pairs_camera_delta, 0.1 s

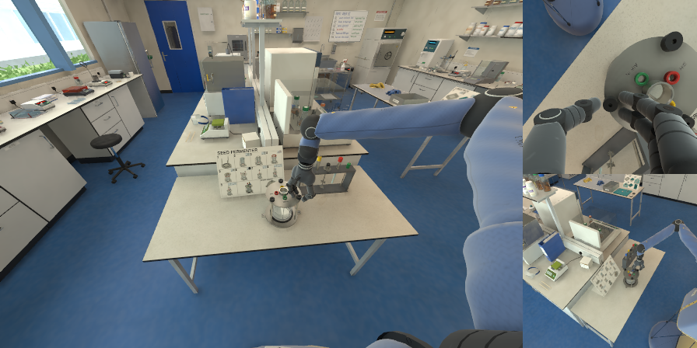R 187 105 857, 1 76 65, -70 -46 55, 29, tips 0 -26 176, 15 24 178, -15 25 178. Base. Camera 1640, 0 -76 -65

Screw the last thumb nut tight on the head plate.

position x=+0 y=-1 z=+1 rotation rx=-0.1 ry=-18.4 rz=-15.5 grip=-1 thumb thumb_x=+0 thumb_y=+0 thumb_z=+0 index index_x=+0 index_y=+0 index_z=+0 middle middle_x=+0 middle_y=-1 middle_z=+0
